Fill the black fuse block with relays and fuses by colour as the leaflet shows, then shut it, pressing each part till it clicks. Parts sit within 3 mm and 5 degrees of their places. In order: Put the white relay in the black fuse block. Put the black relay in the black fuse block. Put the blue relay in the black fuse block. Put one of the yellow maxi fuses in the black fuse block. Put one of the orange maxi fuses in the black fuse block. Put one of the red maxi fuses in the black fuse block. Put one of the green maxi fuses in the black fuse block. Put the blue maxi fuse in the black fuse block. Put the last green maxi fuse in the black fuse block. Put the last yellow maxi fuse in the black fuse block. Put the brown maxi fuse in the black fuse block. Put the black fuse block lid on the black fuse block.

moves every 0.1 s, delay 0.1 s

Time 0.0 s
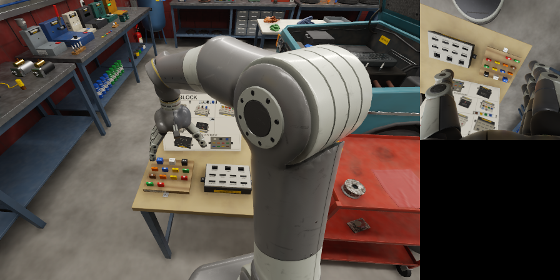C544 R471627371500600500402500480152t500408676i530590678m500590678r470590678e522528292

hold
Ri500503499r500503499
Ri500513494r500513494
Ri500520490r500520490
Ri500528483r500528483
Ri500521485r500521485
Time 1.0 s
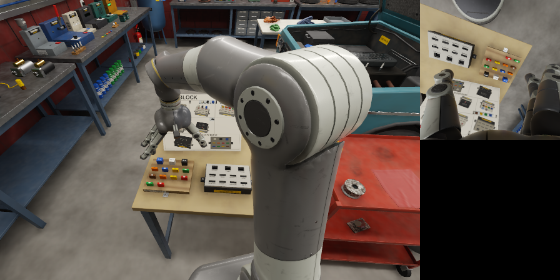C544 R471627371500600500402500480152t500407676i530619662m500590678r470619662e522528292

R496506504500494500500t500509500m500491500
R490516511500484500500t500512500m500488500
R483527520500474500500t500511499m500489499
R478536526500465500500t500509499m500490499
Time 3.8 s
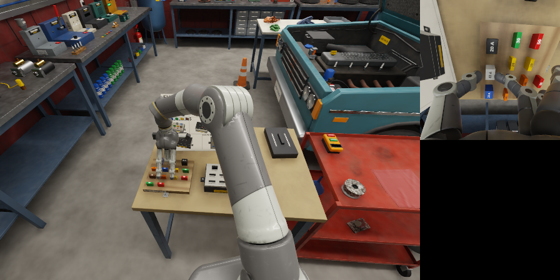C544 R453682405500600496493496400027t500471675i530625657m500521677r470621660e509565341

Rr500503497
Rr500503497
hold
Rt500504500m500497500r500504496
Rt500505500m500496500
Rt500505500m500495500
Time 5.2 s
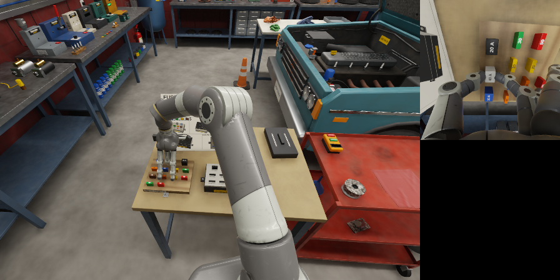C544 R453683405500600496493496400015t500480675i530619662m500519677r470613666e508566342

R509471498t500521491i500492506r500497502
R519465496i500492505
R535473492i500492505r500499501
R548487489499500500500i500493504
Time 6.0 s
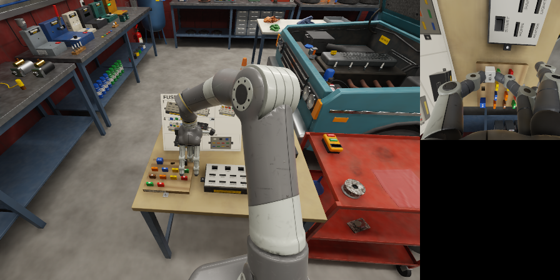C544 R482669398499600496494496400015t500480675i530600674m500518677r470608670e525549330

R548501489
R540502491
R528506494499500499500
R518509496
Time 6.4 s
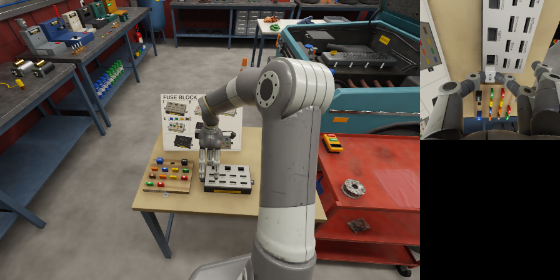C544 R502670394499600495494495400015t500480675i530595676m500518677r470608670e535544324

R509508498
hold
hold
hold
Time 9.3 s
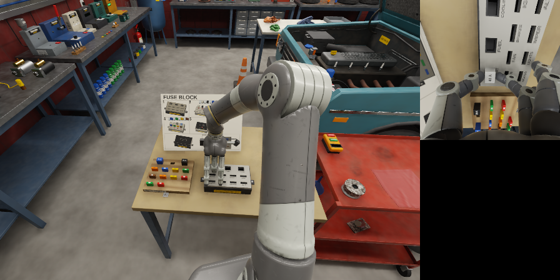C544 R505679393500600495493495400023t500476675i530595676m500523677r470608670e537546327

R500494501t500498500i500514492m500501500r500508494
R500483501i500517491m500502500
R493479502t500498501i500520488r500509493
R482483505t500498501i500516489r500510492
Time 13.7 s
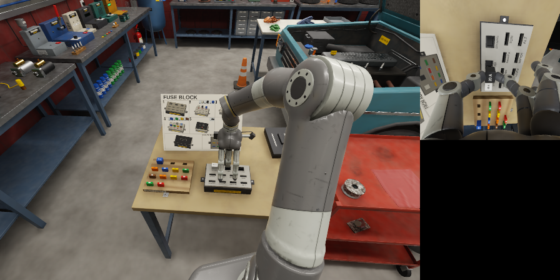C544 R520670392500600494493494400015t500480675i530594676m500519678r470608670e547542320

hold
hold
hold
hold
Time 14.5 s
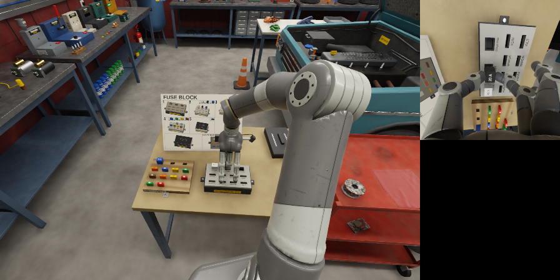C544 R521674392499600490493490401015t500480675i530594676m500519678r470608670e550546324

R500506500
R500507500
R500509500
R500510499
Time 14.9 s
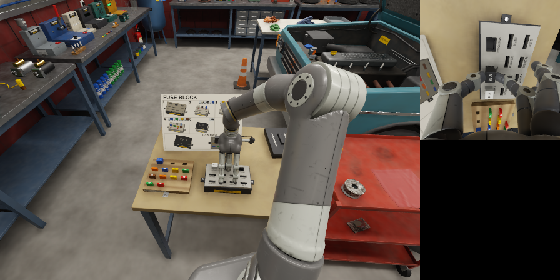C544 R521677392499600490493490401015t500480675i530594676m500519678r470608670e550547326

R500512499
R499515499
R499514499
hold
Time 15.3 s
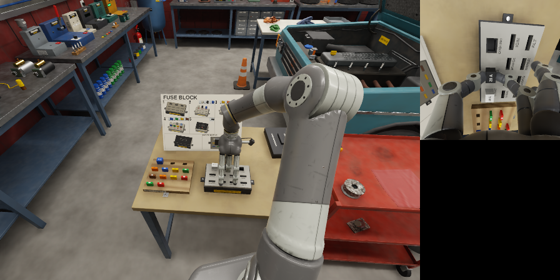C544 R521679393499600491493491401015t500481674i530594676m500520678r470608670e550549328

R499506499
R499501499
R499501499
hold
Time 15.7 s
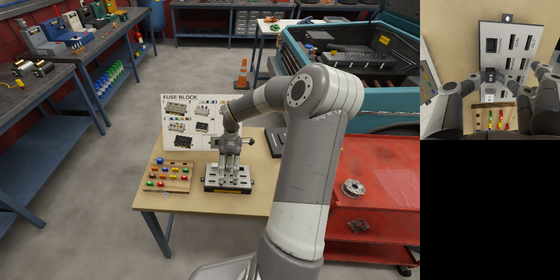C544 R521679392499600490493490401015t500481675i530594676m500519678r470608670e550548327

hold
Rt500510496m500482493
Rt500500499m500499500
Rt500499500m500501500
Rt500498500m500502500
Rt500497500m500503500
Rt500496500i500502499m500504500r500501499
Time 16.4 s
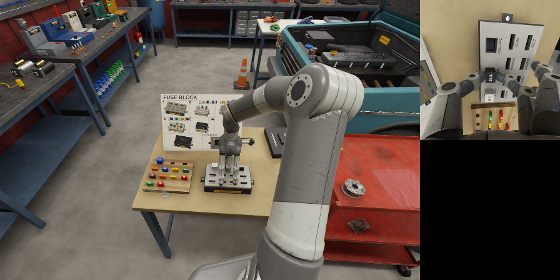C544 R521679392499600490493490401021t500478675i530594676m500522678r470608670e550548327

Rt500496500i500504498r500502499
Ri500507497r500504497
R500494500t500498501i500514493r500509493
R500483500t500498501i500521488r500510492
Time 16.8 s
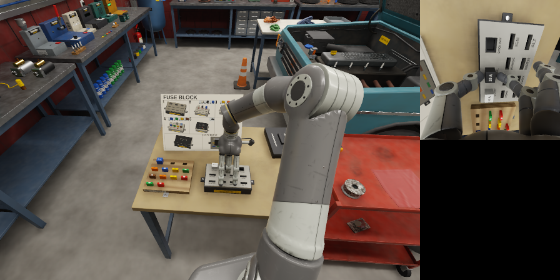C544 R521679392499600490493490401027t500474675i530599674m500525678r470611668e550548327

R494478501i500519488r500511491
R483482503i500514490
R469490506500500500500i500507494r500505496
R456496508501500500500i500504496
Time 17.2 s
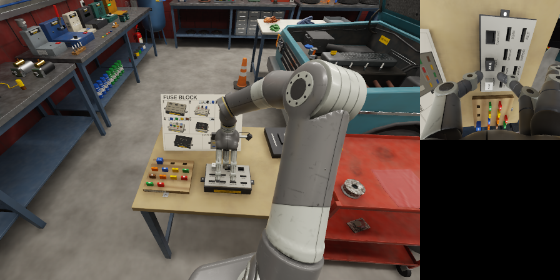C544 R513671393499600491493490401029t500473676i530622659m500525678r470623658e547546325

R450500508i500503497r500502499
R448501508501500500500i500505496
R449501509502500500500t500499500
R449501509i500503497
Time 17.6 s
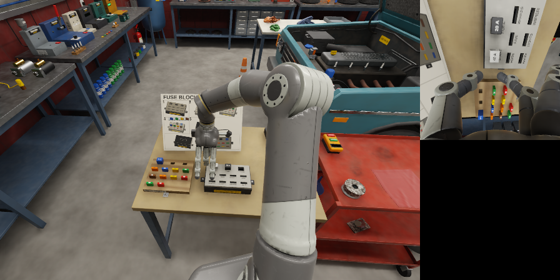C544 R494671397499600492493492401029t500473676i530623658m500525678r470624658e540549330

R449501508
R448501508502500500500
R448500509
R449500509
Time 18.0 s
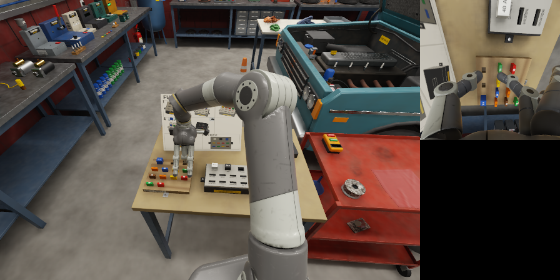C544 R468671401500600494493494400030t500472676i530625657m500525678r470624658e524557338

R449501509502500500500
R449502509
R452503507
R459508507502499501500
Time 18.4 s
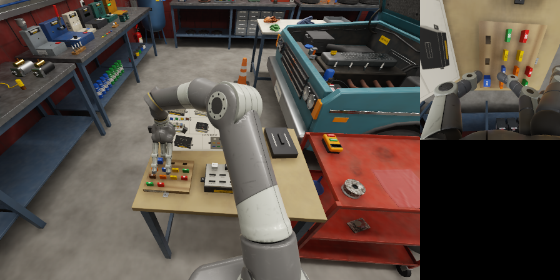C544 R448671405500600495493495400030t500472676i530625657m500525678r470624658e513564342

R471515505
R486523503
R496525501
R500521500
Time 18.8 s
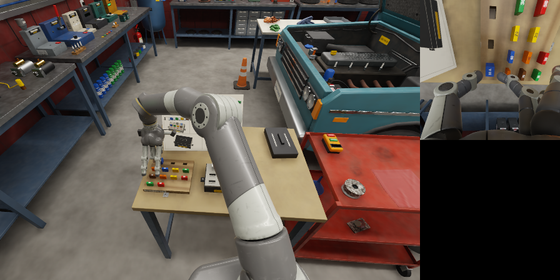C544 R438679406500600496493496400030t500472676i530625657m500525678r470624658e504573345

R501513500
hold
hold
hold
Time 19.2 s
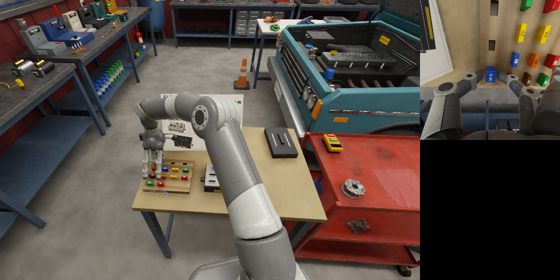C544 R438684406500600496494496400030t500472676i530625657m500525678r470624658e503575346

hold
R500500499
hold
R500499499
hold
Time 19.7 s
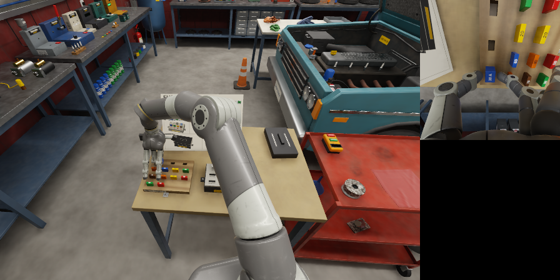C544 R438684406499600497494497400030t500472676i530625657m500525678r470624658e504575346

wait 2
Rt500505500m500495500
hold
Rm500495500
Rt500505500m500495500
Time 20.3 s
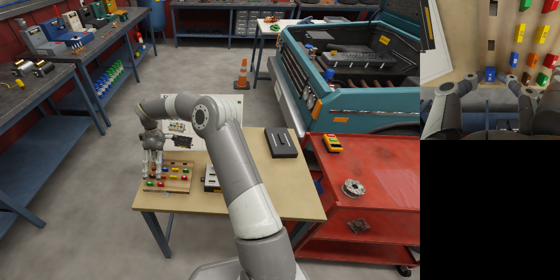C544 R438684406499600497494497400024t500475676i530625657m500522678r470624658e504575346

Rt500504500m500495500
Rt500501500m500498499
Rt500507497i500497503m500486494r500499501
Rt500516493i500493506m500474488r500496504
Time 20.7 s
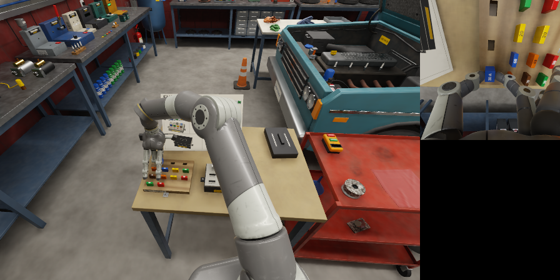C544 R438684406499600497494497400019t500477676i530625657m500520678r470624658e504575346

Rt500522490i500493506m500467483r500492507
Ri500492506r500491507
R500495500t500521491i500492506m500467484r500492506
R500487500i500492506r500492506
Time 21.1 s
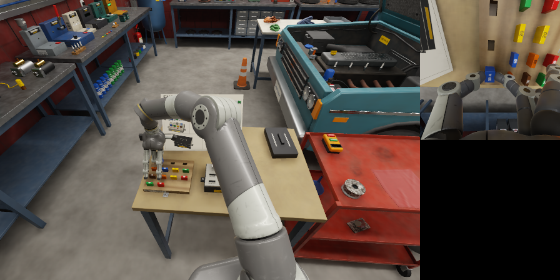C544 R438684406499600496494496400015t500479675i530616664m500518677r470615665e504575346

R502476500i500492505r500492505
R506465499i500492505r500493504
R518465497i500492505r500497502
R535475495i500492505r500495503
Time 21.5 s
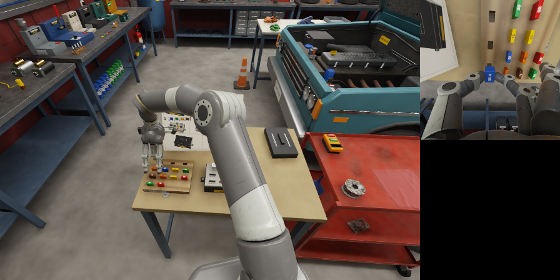C544 R441670406499600497494497400015t500479675i530605671m500518677r470606671e508567342

R547487493
R552495492i500496502r500497502
R552499491498500499500r500498501
R552500491
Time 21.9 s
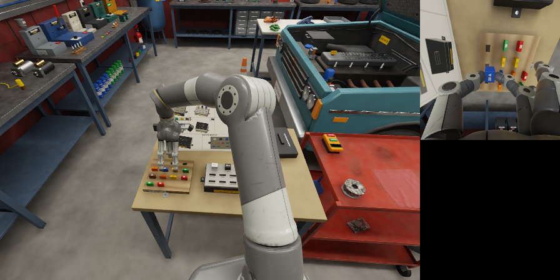C544 R460667403499600497494497400015t500479675i530599675m500518677r470603673e518558338

R552500492i500498501r500499500
R553500492499501500500r500499500
R553500492r500498501
R552500492499500500500r500497501
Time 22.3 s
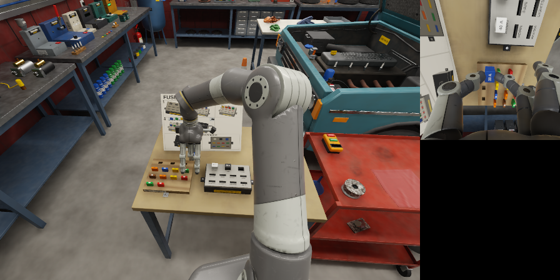C544 R486667398499600496493496400015t500479675i530598676m500518677r470600674e534549330

R552500492
R552499492i500499500r500497501
R552499492499500499500r500497501
R551500492
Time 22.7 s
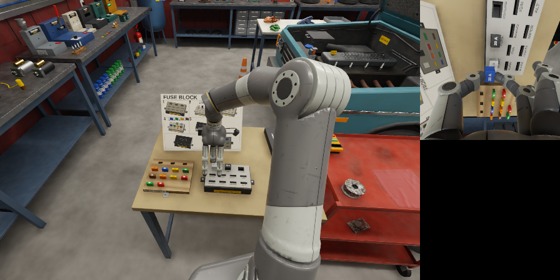C544 R506667395499600495493495400015t500479675i530597676m500518677r470597675e542545325

R549500492499500500500i500498500r500498501
R546500493e530500490
R541501494e537505493
R533504495e531507496
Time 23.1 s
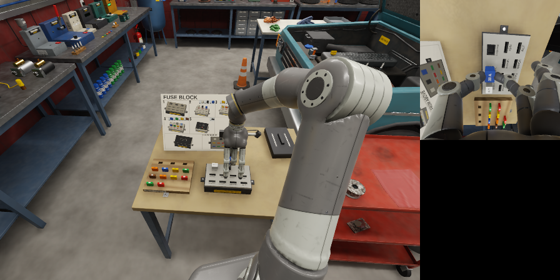C544 R528667392499600495494495400015t500479675i530594676m500518677r470595676e553542319

R522508497499500499500e521507500
R512513498
R505514499
R502508500
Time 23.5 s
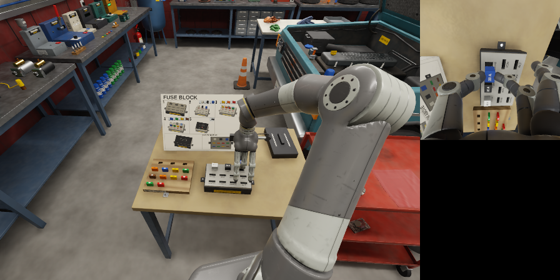C544 R536671391500600494494494400015t500479675i530594676m500518677r470595676e563545318

R500501500
hold
hold
R500502500
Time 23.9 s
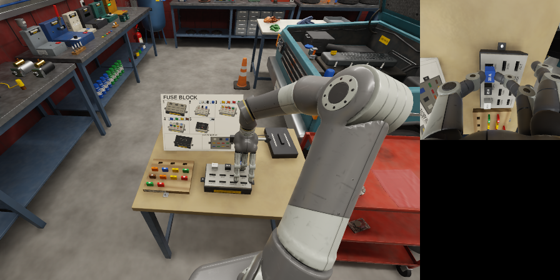C544 R536672391500600494493494400015t500479675i530594676m500518677r470595676e563546319

R500505500500501501500
R499506500
R500506500
R500507499
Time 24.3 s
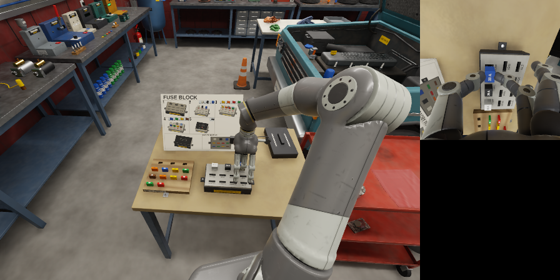C544 R536675391499600494493494400015t500479675i530594676m500518677r470595676e563547320

R500507499
R500508500
R500510500
R500513500
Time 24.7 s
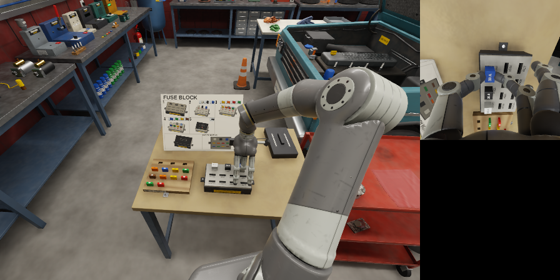C544 R536677391499600494493494400015t500480675i530594676m500518677r470595676e564548321

R499516499
R499514499
hold
R499506499
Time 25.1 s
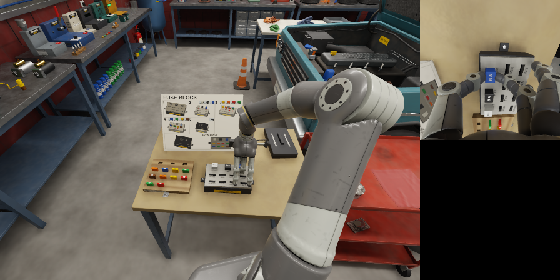C544 R536679391499600494493494400015t500480674i530594676m500519677r470595676e564549323

R499501499
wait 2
Rt500515494m500474489
Rt500505498m500491497
Rt500499500m500501500
Rt500498500m500502500
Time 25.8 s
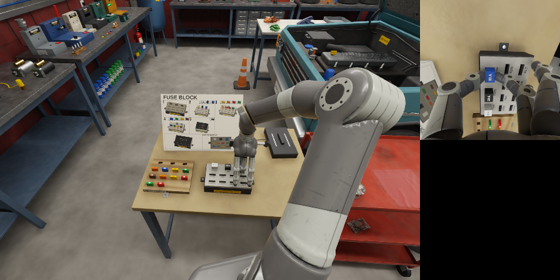C544 R536679391499600494493494400017t500479675i530594676m500519678r470595676e564549322

Rt500498500m500502500
R500501499t500498500
R500498500i500502499m500502500r500502499
R500488500t500499500
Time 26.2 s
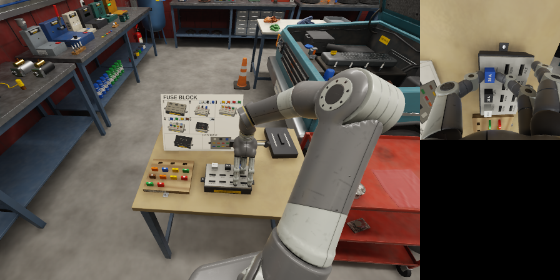C544 R536679390499600494493494400022t500476675i530594676m500521678r470595676e564549322

R497479500
R486480500i500508497r500508496
R472486501t500499501i500514492m500501500r500516491
R458494501i500517490r500517490
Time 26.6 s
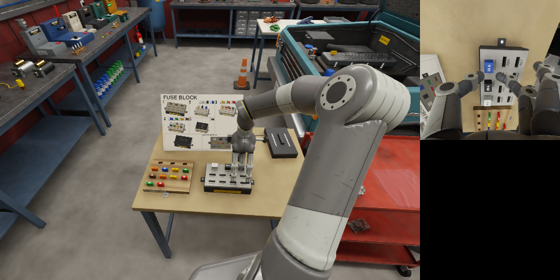C544 R532672391499600494493494400024t500476675i530600674m500523678r470600674e562546319

R449499501501499500500t500499501i500516489r500516489
R446501501t500499500i500512492m500501500r500513490
R446501501501500500500t500499500i500509494r500510492
R446501501i500506495r500507495
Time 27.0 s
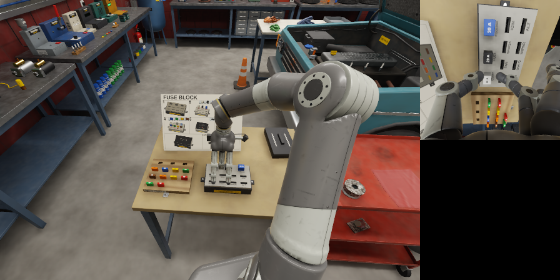C544 R507671391499600495493495400026t500474676i530620661m500524678r470621660e551547325

R446501500501500500500i500504496
R446500501502500500500
R446500501i500503497
R445501501i500503497
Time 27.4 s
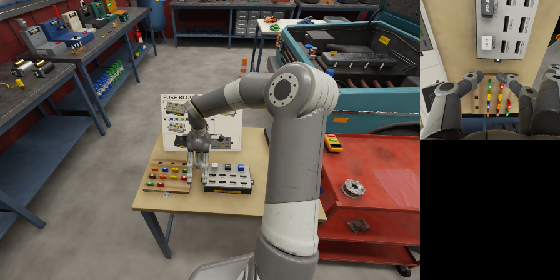C544 R486671392500600496493496400027t500474676i530619662m500524678r470625657e542549330

R447502501501500500500i500503497
R452505501502500500500i500503497
R460509500i500507494
R474518500
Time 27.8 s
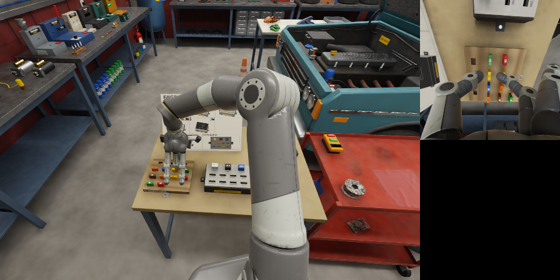C544 R464673392501600498493498400027t500474676i530617663m500524678r470624657e529554336

R488526500i500508493
R498524500i500503497
R501517501
R500509500
